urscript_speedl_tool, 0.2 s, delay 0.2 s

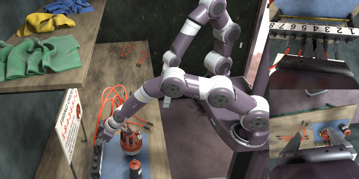R 105 732 923, -14 99 -1, 6 0 -100, 94. L -222 836 757, -59 81 8, -14 0 -99, 14. Base. Camera 1831, -3 58 81, 100 6 0

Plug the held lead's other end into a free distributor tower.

speedl(in_tool([0.002, 0.000, -0.001, 0.00, 0.00, 0.00]), a=5) # right
rq_move(1) # right
speedl(in_tool([0.011, -0.001, 0.015, 0.00, 0.00, 0.00]), a=5) # left
rq_move(255) # left
set_base([0.000, 0.000, 0.00])
